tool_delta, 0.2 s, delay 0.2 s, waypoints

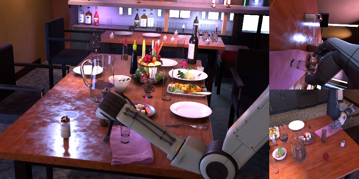R -30 544 1157, 52 60 61, -75 -2 66, 68, tips 19 12 149, 27 100 150, 5 100 150, -16 101 146. Camera 639, 1 34 94, 100 -4 0

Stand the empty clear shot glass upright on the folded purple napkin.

R476495440501509499501t500499500i500501500m500501500r500501500
